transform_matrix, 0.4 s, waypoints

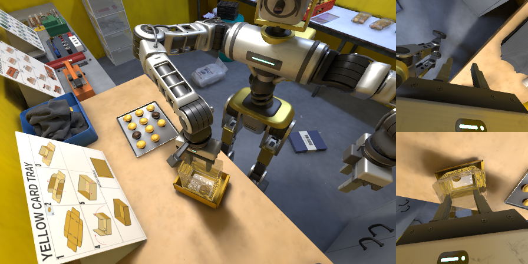R 454 -4 174, 0 0 -100, 18 -98 0, 52. L 287 342 212, 0 0 -100, 99 16 0, 44. Base. Camera 669 180 689, -47 -40 -79, -60 80 -4
right matrix: 0.984 0.179 0.001 0.454 0.179 -0.984 -0.001 -0.004 0.000 0.001 -1.000 0.174; gripper: 0.052
left matrix: -0.161 0.987 -0.002 0.287 0.987 0.161 -0.001 0.342 -0.001 -0.002 -1.000 0.212; gripper: 0.044
base: 0.000 0.000 0.000

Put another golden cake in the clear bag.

right matrix: 0.979 0.204 0.002 0.439 0.204 -0.979 0.002 -0.091 0.002 -0.001 -1.000 0.181
left matrix: -0.161 0.987 -0.002 0.287 0.987 0.161 -0.001 0.341 0.000 -0.002 -1.000 0.212
